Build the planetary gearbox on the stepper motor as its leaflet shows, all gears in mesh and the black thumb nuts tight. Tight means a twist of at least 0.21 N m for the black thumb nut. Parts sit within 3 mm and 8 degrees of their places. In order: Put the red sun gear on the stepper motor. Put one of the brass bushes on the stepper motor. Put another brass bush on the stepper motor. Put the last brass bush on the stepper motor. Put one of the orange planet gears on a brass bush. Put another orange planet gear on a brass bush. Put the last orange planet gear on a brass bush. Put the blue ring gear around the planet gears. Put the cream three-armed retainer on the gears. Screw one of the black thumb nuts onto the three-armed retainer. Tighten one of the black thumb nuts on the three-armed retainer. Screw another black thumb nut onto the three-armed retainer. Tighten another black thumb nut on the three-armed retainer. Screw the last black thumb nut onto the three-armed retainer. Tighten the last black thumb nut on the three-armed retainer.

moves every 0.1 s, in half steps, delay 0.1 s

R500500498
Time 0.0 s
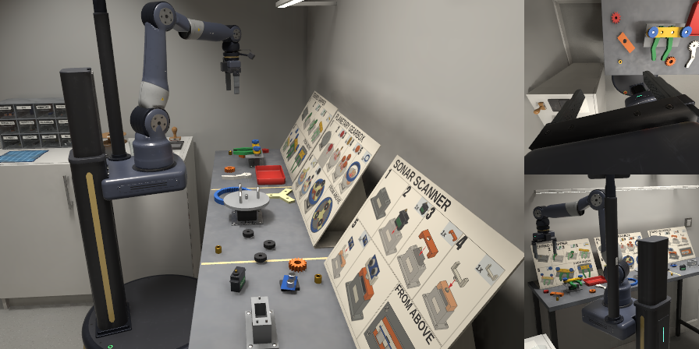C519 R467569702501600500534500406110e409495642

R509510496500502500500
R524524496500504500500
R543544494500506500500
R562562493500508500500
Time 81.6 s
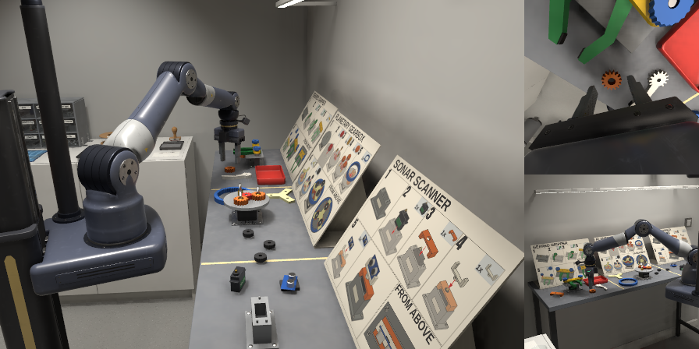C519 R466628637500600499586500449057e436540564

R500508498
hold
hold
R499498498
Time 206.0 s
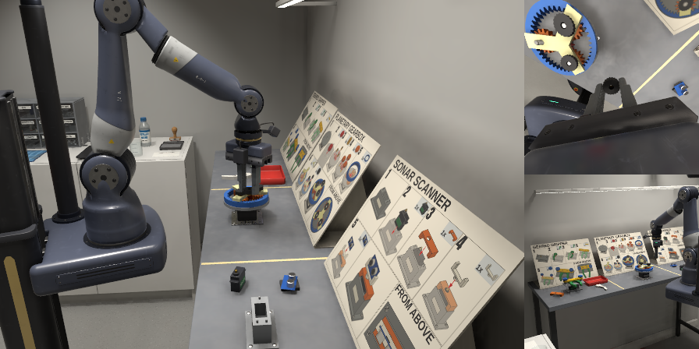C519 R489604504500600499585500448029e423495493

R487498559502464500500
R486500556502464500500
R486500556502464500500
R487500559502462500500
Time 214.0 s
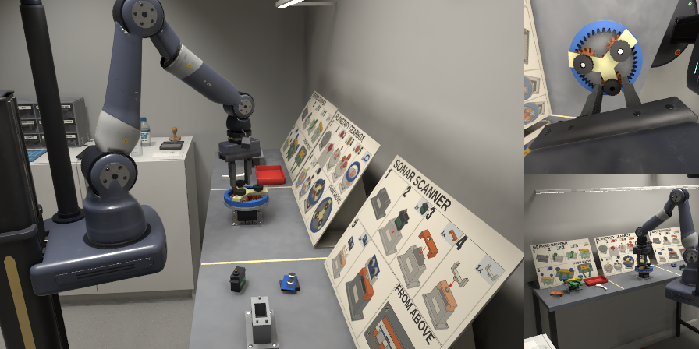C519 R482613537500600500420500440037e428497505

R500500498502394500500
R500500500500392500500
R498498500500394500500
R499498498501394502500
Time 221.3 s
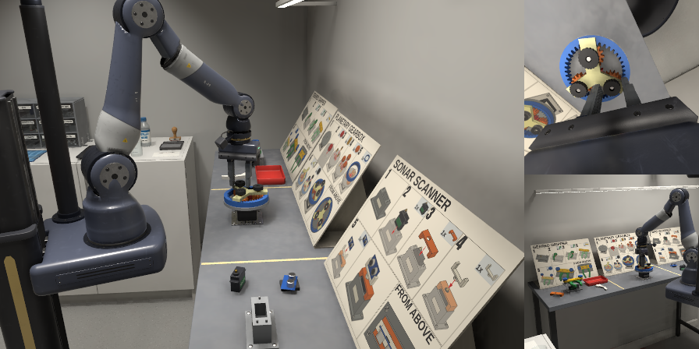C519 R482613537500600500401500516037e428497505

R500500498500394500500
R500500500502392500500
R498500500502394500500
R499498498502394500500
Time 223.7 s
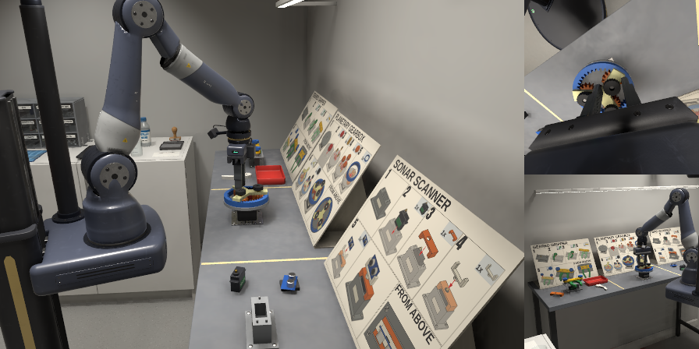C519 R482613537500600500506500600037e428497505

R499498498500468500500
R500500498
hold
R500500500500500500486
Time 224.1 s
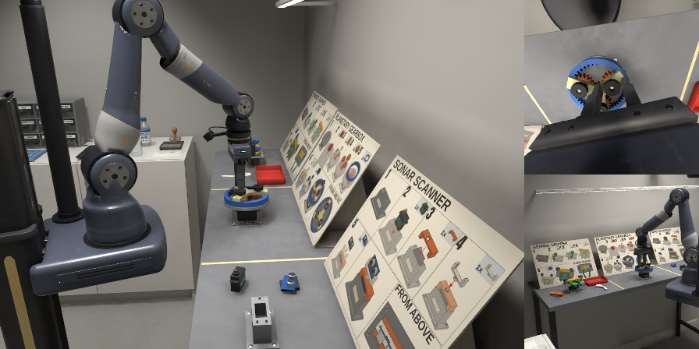C519 R482613537500600500477500597037e428497505

hold
hold
hold
R499498498500506500500
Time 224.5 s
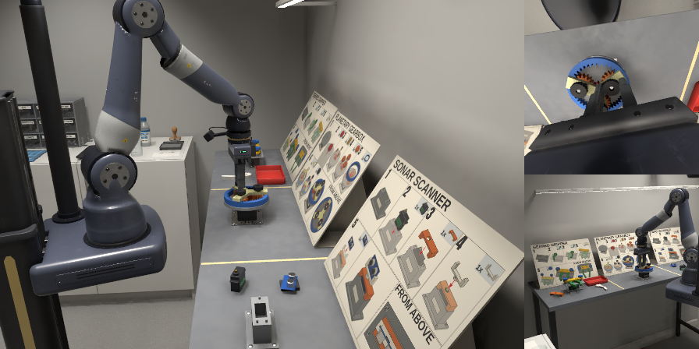C519 R482613537500600500477500597029e428497505

R499498498500528500493
R499498498500552500504
R499498498500578500500
R499498498500598500500
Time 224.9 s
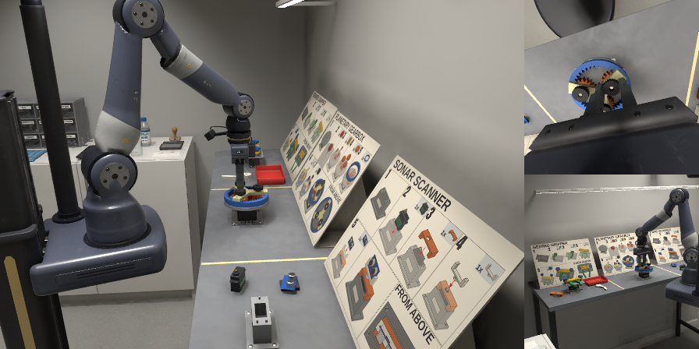C519 R482613537500600500505500600029e428497505

R499498498498606500500
R499498498498608500500
R499498498498608500500
R499498498498608500500
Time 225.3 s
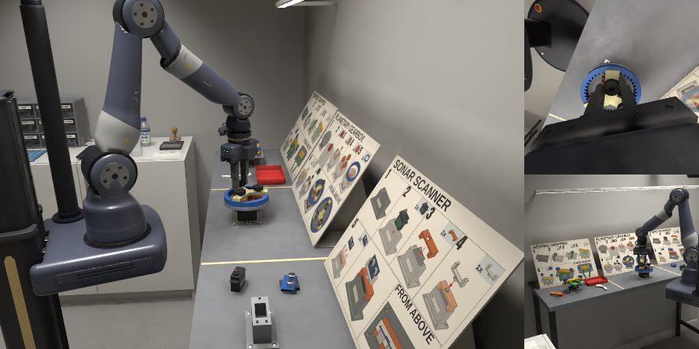C519 R482613537500600500567500574029e428497505

R499498498498606500500
R499498498498606500500
R499498498498608500500
R499498498500608500500
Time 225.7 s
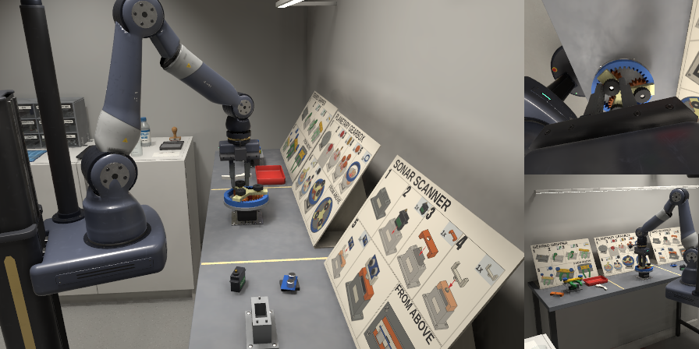C519 R482613537500600500600500503029e428497505

R499498498500606500500
R499498498500608500500
R499498498498606500500
R499498498498608500500
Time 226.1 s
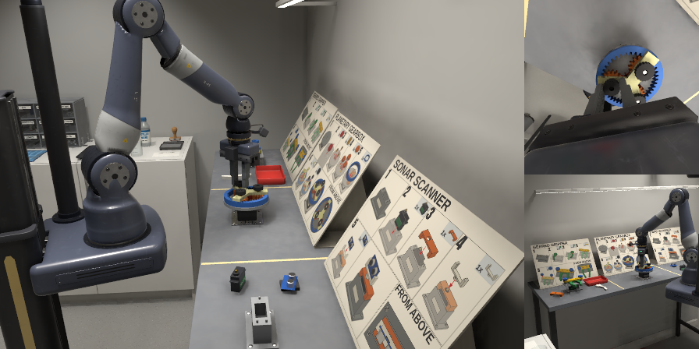C519 R482613537500600500564500423029e428497505

R499498498498606500500
R499498498500608500500
R499498498498608500500
R499498498498606500500
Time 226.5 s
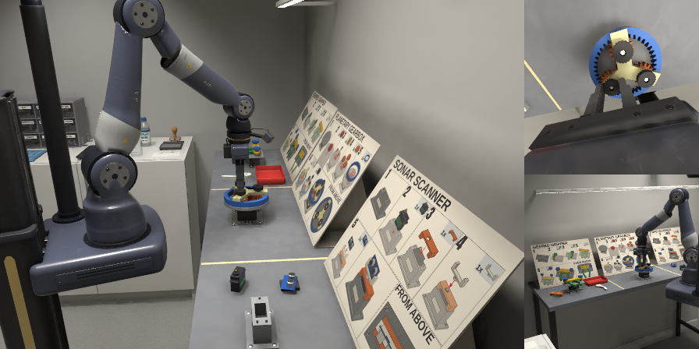C519 R482613537500600500500500400029e429497505

R499498498498606500500
R499498498498608500500
R499498498498606500500
R499500498498608500500
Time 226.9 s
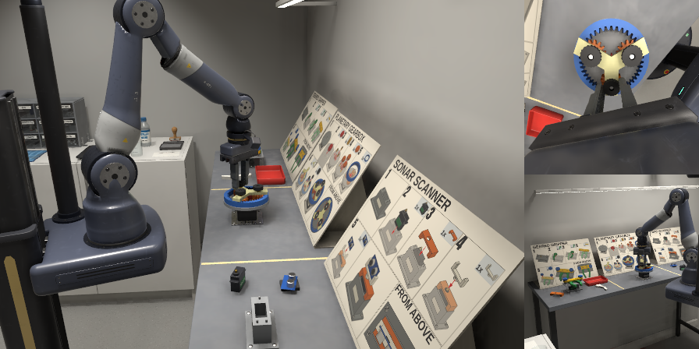C519 R482613537500600500422500438029e428497505

R499500498498606500500
R499500498498606500500
R499500498500608500500
R499500498500604500500
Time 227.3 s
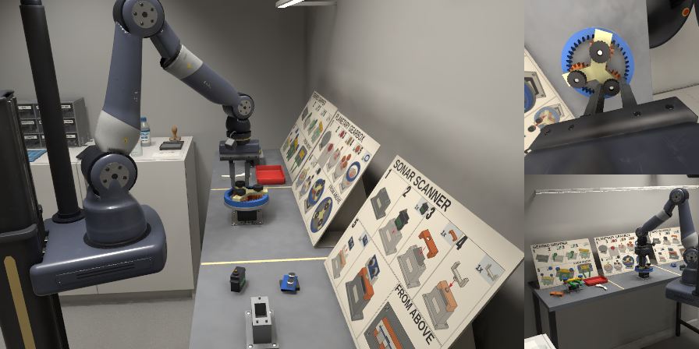C519 R482613537500600500401500514029e428497505

R499500498498584500500
R499498498498564500500
R499498498500532500500
hold
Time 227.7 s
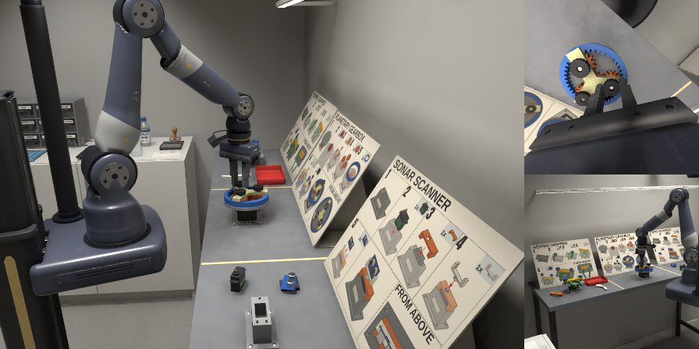C519 R482613537500600500421500562029e428497505

R499498498500502500500
hold
hold
R499498498500498500510
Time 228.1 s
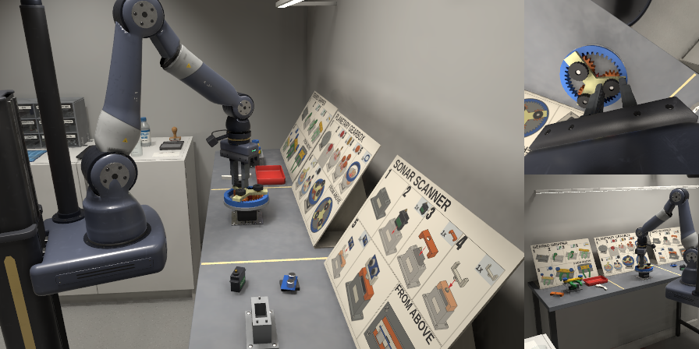C519 R482613537500600500425500566029e428497505

R499498498500498500508
hold
R500500500
R500500500500494500500
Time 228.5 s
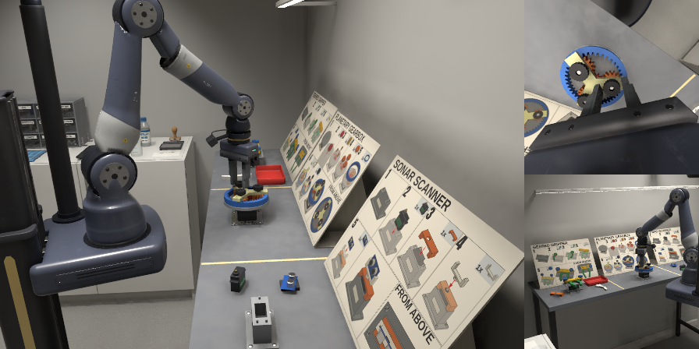C519 R482613537500600500425500566037e428497505

R500500500500472500500
R500498498500448500500
R500498498500422500500
R500500498502402500500
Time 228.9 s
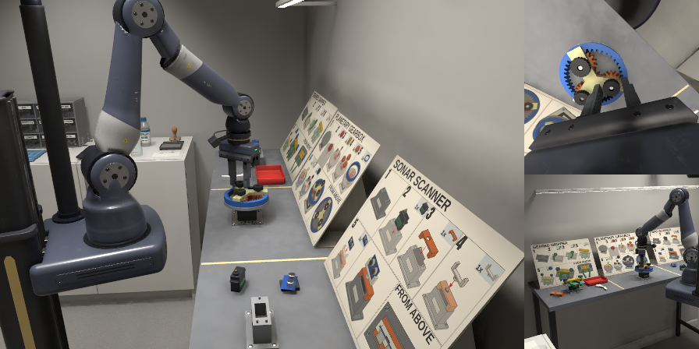C519 R482613537500600500413500549037e428497505

R500500500502394500500
R498500500500392500500
R498498500500392500500
R500498498502394500500
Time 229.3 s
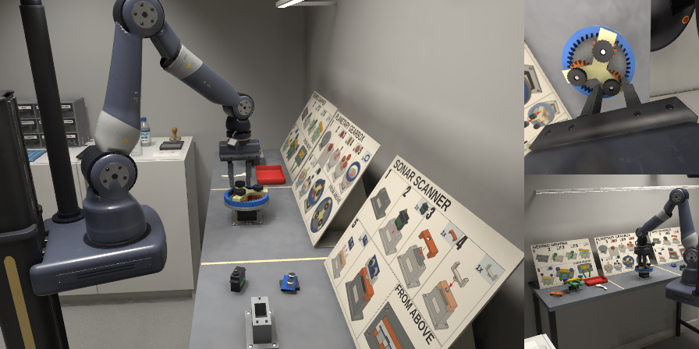C519 R482613537500600500403500475037e428497505

R500500498502394500500
R500500498500394500500
R498500500500394502500
R498498500500394502500
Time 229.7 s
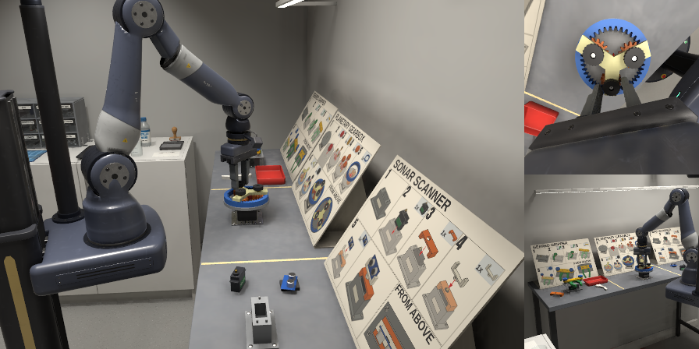C519 R482613537500600500451500413037e428497505

R500498498502394500500
R500500498502390500500
R500500498502392500500
R500500500500394500500
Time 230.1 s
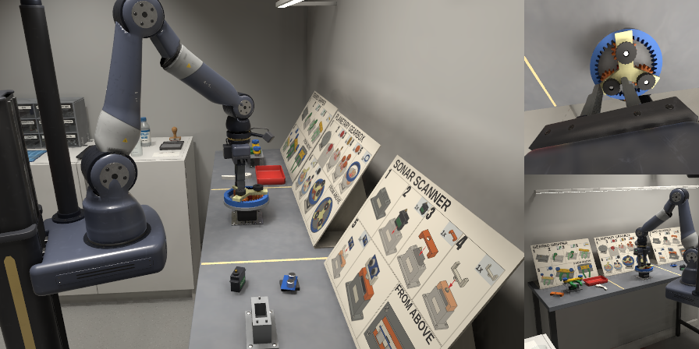C519 R482613537500600500538500408037e429498505

R500498500500394500500
R500498498500394500500
R499500498502392500500
R499500498502392500500
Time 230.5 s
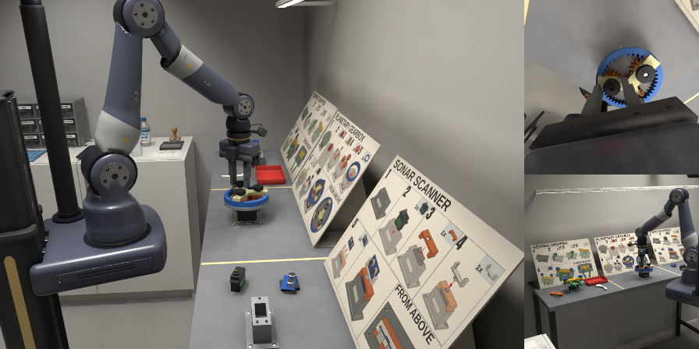C519 R482613537500600500588500453037e429498505

R500498498500394500500
R500498500500392500500
R500500500502392500500
R499500498502392500500
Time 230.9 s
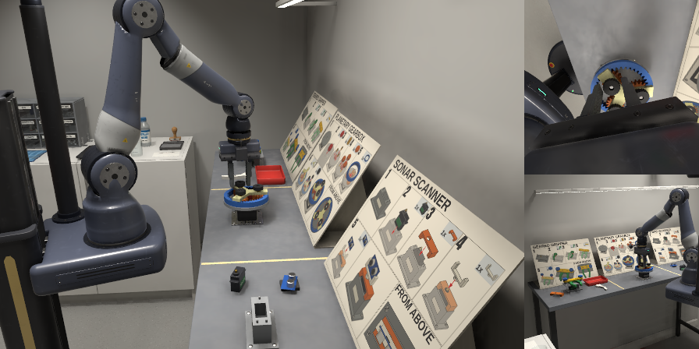C519 R482613537500600500595500531037e428497505

R499500498500394500500
R500500500500394500500
R500500500500394500500
R500498498502398500500
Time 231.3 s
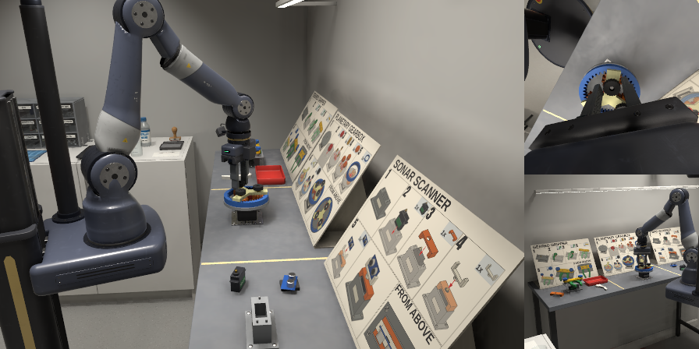C519 R482613537500600500543500590037e429498505

R499498498502416500500
R500498498500438500500
R500500500500466500500
hold
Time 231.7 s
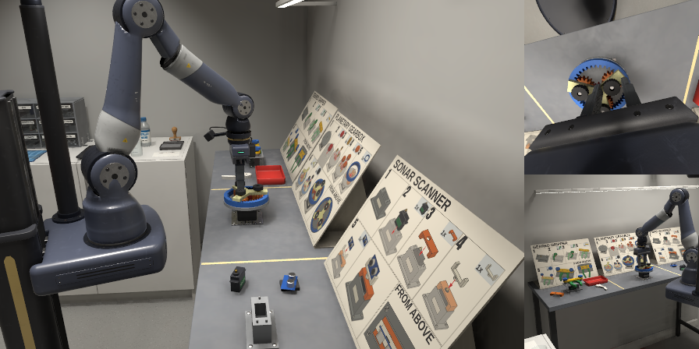C519 R482613537500600500481500598037e428497505

hold
R499498498500500500486
hold
hold
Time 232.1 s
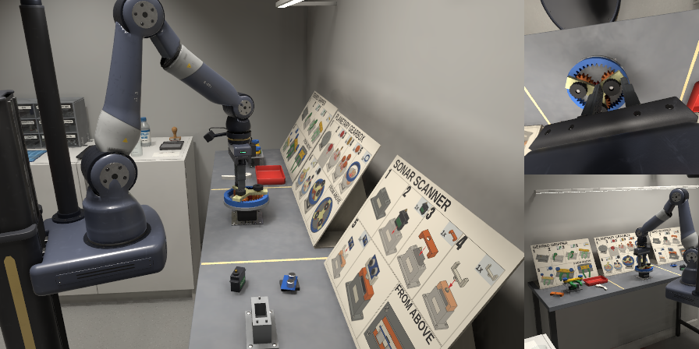C519 R482613537500600500477500597031e429497505

hold
R500500498500506500500
R500500498500528500493
R500500498500552500504
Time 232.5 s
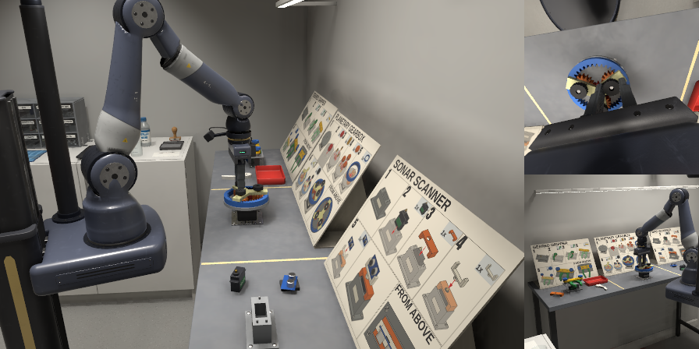C519 R482613537500600500485500599028e429497505

R500500498500578500500
R500500498500598500500
R500500498498608500500
R500500498498608500500
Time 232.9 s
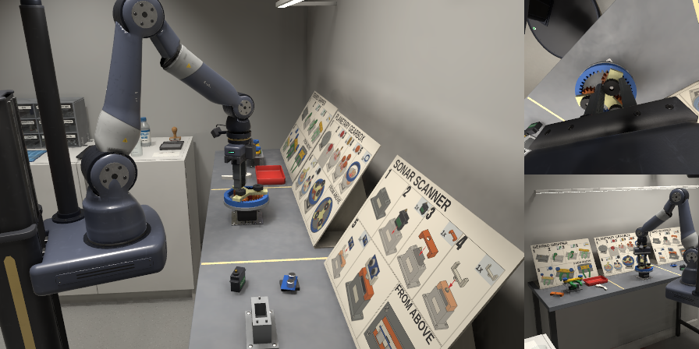C519 R482613537500600500542500591028e429497505

R500500498498606500500
R500500498498608500500
R499500498498606500500
R499500498498606500500
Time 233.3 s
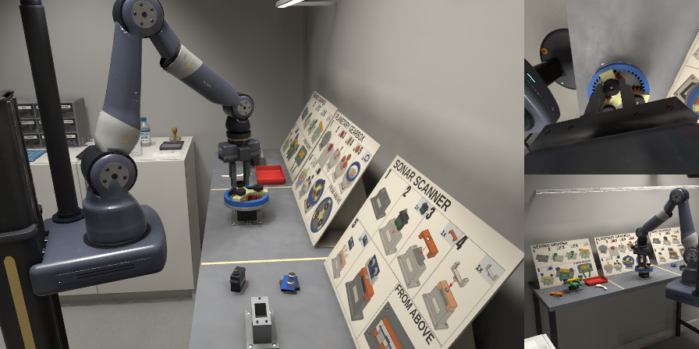C519 R482613537500600501594499533028e428497505

R499500498498608501500
R499500498498608501500
R499500498498608501500
R499500498498606500500
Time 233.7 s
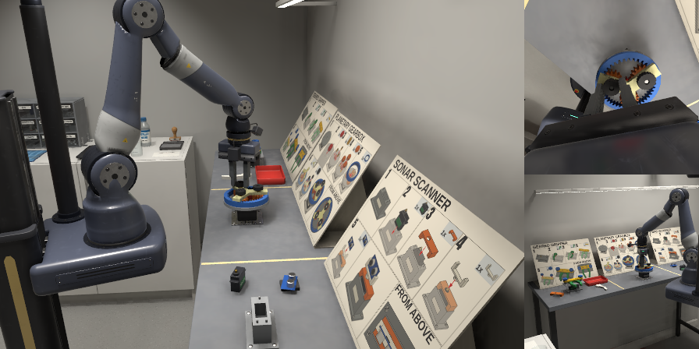C519 R482613537500600500589500455028e428497505

R499500498500606500500
R499500498500606500500
R499500498498608500500
R499500498498608500500
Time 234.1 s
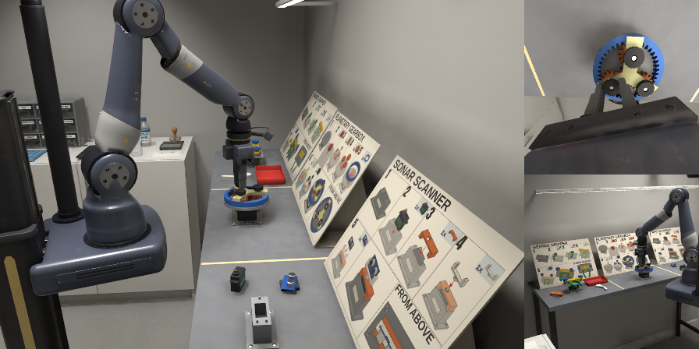C519 R482613537500600500531500405028e429498505

R499500498498610500500
R499500498498606500500
R499500498498606500500
R499500498498608500500
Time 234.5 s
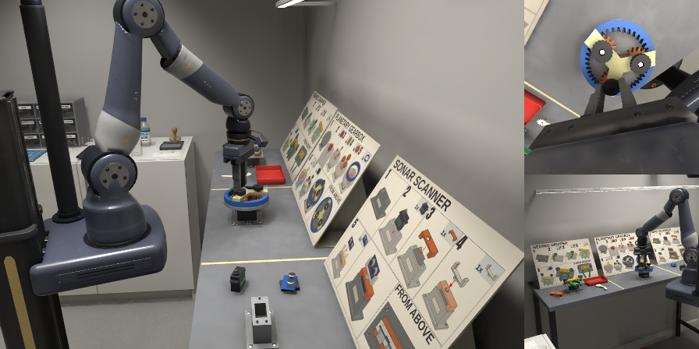C519 R482613537500600501452501412028e429497505

R498500500498606501500
R498500500498608501500
R498500500498608501500
R498500500498608500500
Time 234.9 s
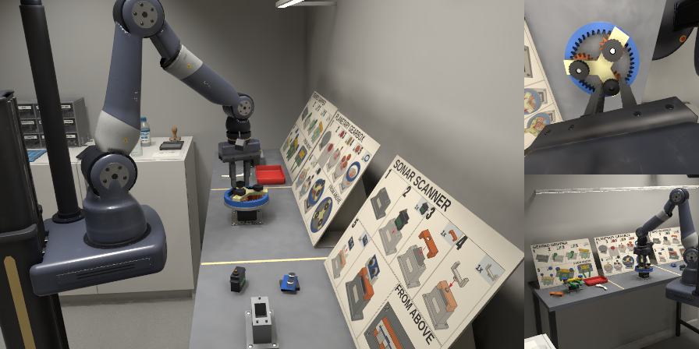C519 R482614537500600500404500473028e429497505

R498500500498606500500
R498500500500604500500
R500500500500586500500
R500500500500562500500
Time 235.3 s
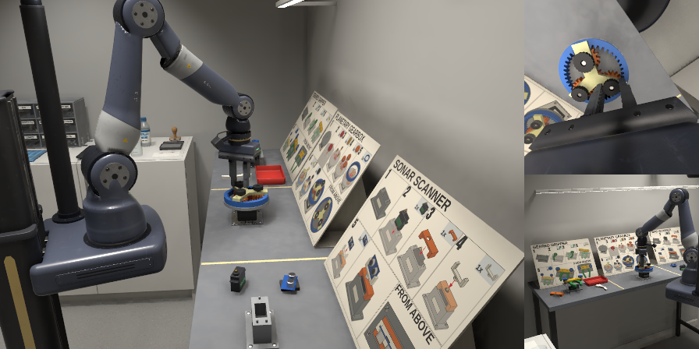C519 R482614537500600500412500548028e429497505

R500500500500534500500
hold
hold
R500500500500500500510
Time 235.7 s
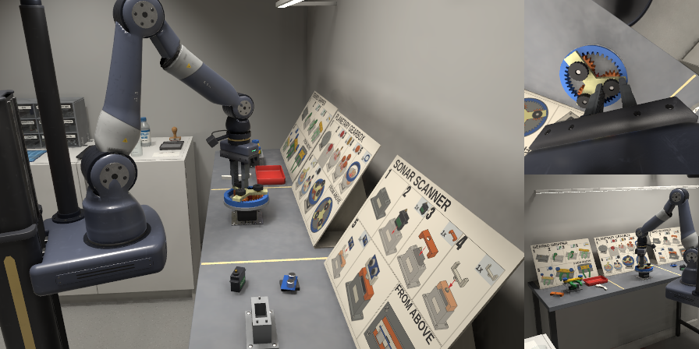C519 R482614537500600500424500565028e429498505

R500500500500500500509
hold
R499498498
hold
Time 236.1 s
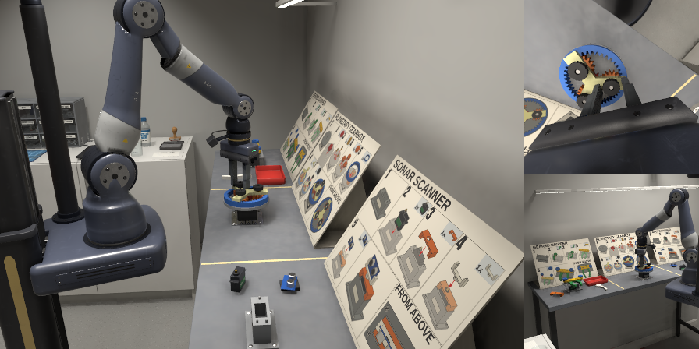C519 R482614538500600500424500565037e429498505

R499500498500484500500
R500500498500460500500
R500500498500432500500
R500498500502410500500
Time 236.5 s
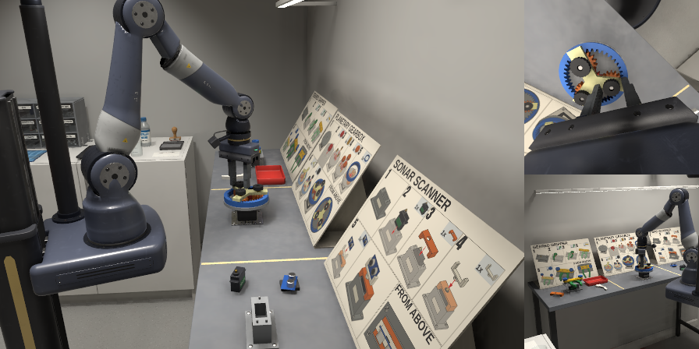C519 R482614537500600500413500548037e429498505

R498500500501398502500
R500500498500394500500
R500500498500394500500
R498498500502394500500
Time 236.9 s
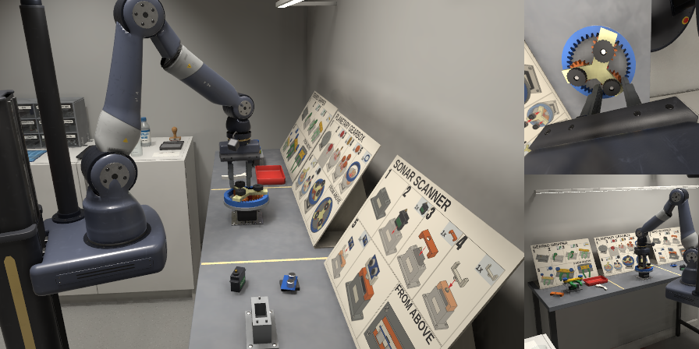C519 R482614537500600500403500475037e429498505

R500498500502392500500
R500498498500394500500
R500500498500394500500
R499500498502392500500
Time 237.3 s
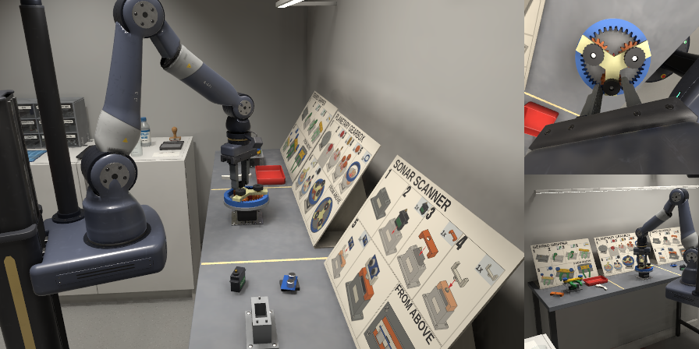C519 R482614537500600500460500408037e429498505

R499500498501394502500
R500498500500392500500
R500500500500394500500
R499500498500392500500
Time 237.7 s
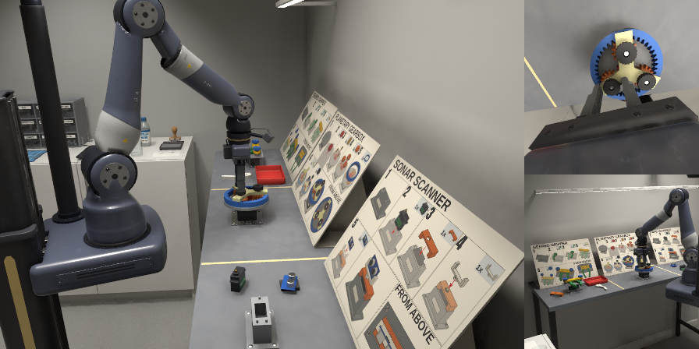C519 R482614537500600500529500404037e429498505

R500500498502394500500
R500498498502392500500
R500498500500392500500
R498500500500392500500
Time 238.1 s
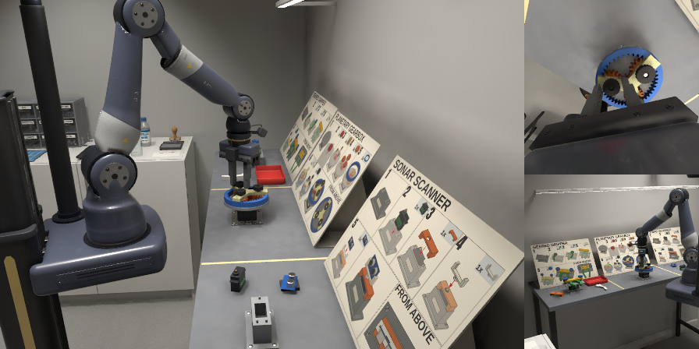C519 R482614537500600500588500453037e429498505

R499500498500392500500
R500500498502392500500
R500498500502394500500
R500498498500394500500
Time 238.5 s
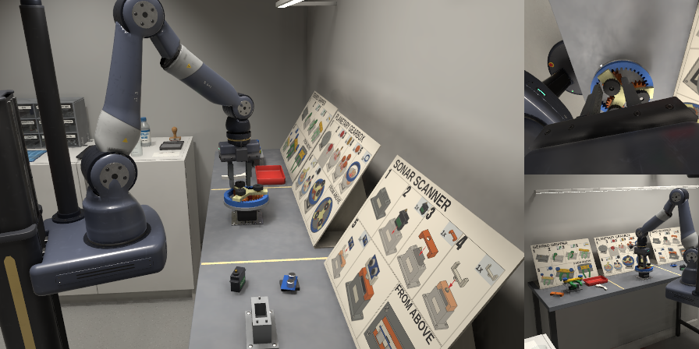C519 R482614537500600500595500532037e429498505

R499500498500394500500
R498500500500392500500
R500500500500394500500
R500498498502394500500
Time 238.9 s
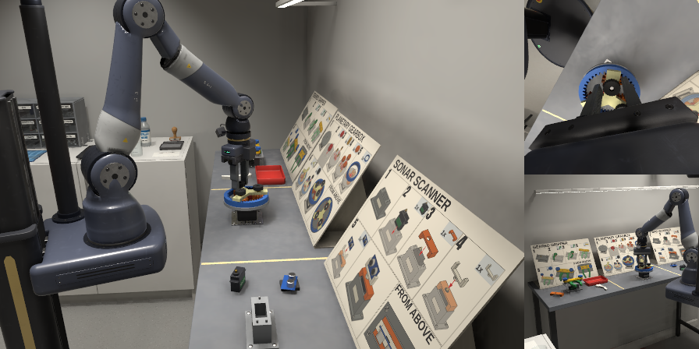C519 R482614537500600500543500590037e429498505

R500498498502406500500
R499500498500426500500
R498500500500452500500
hold
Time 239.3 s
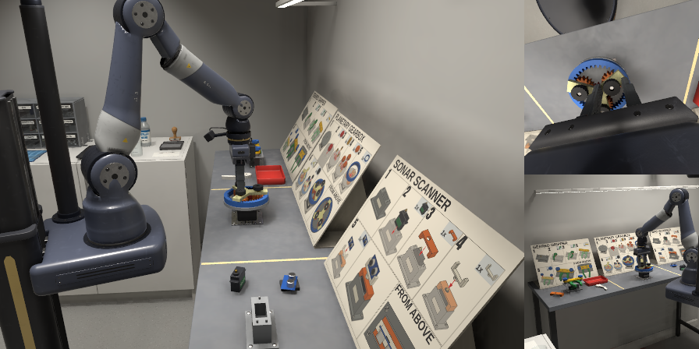C519 R482614537500600500481500598037e429498505

R500498498500496500500
R500498498500500500483
hold
hold
